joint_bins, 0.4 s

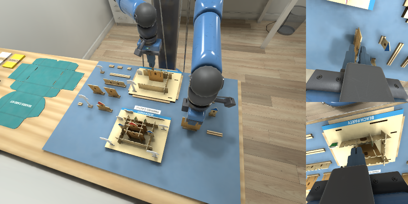R joints -41 5 96 0 -101 -139, 375 38 939, 0 0 -100, 0 100 0, 1. L joints 5 32 52 0 -85 -95, 616 263 919, 0 0 -100, -100 0 0, 15. Torso joints 831. Base. Camera 858 225 1421, -48 -22 -85, -27 96 -9

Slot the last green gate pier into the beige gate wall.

128 127 112 128 144 128 0 128 131 116 128 136 128 39 128 128 128 128
